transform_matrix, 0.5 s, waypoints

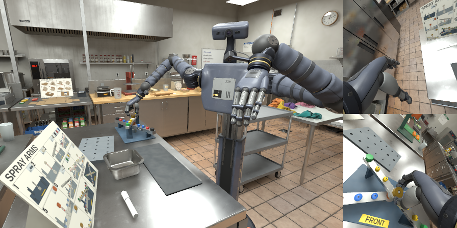R 237 -605 1037, -1 1 -100, 84 -54 -1, 26, tips 14 25 124, 23 66 125, 6 66 125, -10 43 56, -22 42 51. L 563 237 1249, 0 0 -100, -100 0 0, 96, tips 15 12 123, 21 -106 124, 4 -106 125, -13 -107 122, -28 -104 102. Base. Camera 1100 383 1392, -77 -58 -26, -60 80 1
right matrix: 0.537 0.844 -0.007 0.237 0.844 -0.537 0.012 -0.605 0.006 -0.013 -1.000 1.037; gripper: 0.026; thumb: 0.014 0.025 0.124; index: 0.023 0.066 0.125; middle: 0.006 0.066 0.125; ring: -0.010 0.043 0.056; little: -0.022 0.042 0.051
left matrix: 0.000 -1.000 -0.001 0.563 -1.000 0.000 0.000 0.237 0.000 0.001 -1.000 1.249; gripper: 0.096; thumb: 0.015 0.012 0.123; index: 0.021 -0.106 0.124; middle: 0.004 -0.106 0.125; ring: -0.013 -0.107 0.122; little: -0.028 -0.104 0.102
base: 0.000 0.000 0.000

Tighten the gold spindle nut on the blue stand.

right matrix: 0.859 0.512 -0.004 0.239 0.512 -0.859 0.009 -0.605 0.001 -0.009 -1.000 1.038; gripper: 0.012; thumb: 0.018 0.037 0.122; index: 0.022 0.062 0.124; middle: 0.006 0.063 0.123; ring: -0.011 0.043 0.056
left matrix: 0.000 -1.000 -0.001 0.563 -1.000 0.000 0.000 0.237 0.000 0.001 -1.000 1.248
